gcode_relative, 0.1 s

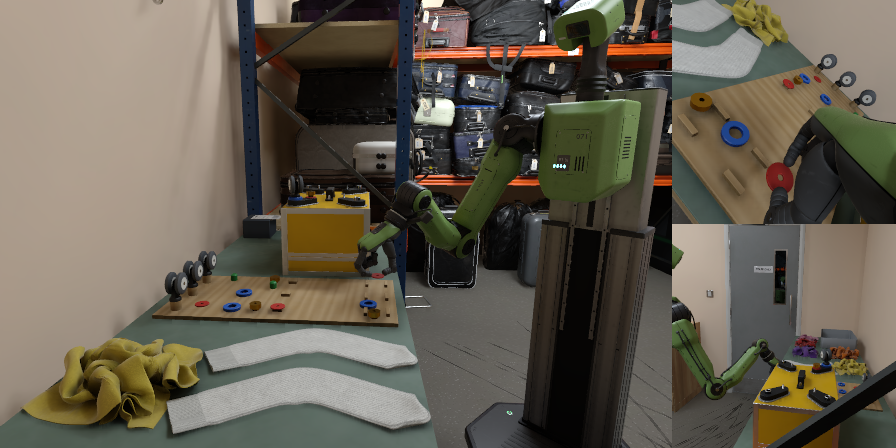R 527 -278 52, 0 0 -100, 89 -46 0, 17, tips 17 21 107, 18 62 108, 6 45 65, -10 42 57. Base. Camera 1240 396 391, -64 -74 -20, -75 66 0

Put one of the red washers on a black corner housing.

G91 G1 X2.2 Y1.6 Z1.6 A0.1 B0.2 C0.2 S1.9
